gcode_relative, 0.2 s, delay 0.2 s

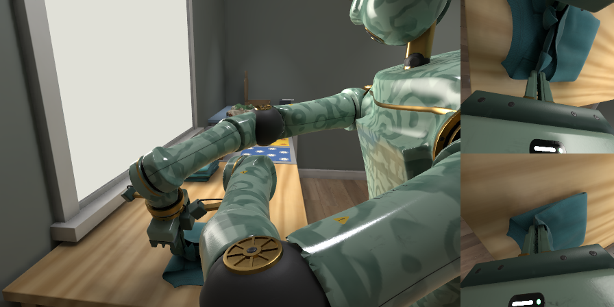R 576 40 58, 0 -38 -92, -2 -92 38, 5. L 454 42 59, 18 -38 -91, -1 -92 38, 4. Base. Camera 381 571 419, 15 -95 -27, -99 -15 -1

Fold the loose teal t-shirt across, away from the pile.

T1 G91 G1 X-0.1 Y0.1 Z0.0 A-0.3 B-0.2 C0.4 S6.3
T2 G91 G1 X0.0 Y0.0 Z0.0 A0.0 B0.0 C0.0 S0.0
